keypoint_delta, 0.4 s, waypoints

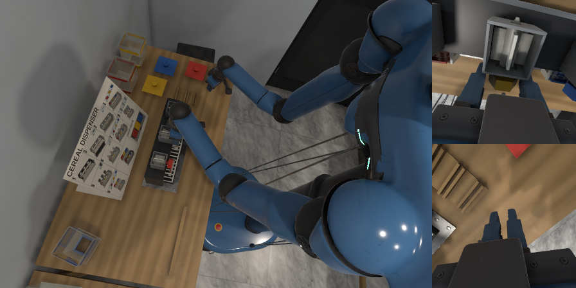R 172 1089 725, -12 98 13, 72 0 69, 14. L 17 1024 422, -1 100 1, 17 -1 99, 51. Base. Camera 1179, 17 92 36, 98 -18 0

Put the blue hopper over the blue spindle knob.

R500500500 L507444489499501502501501502 B500500500
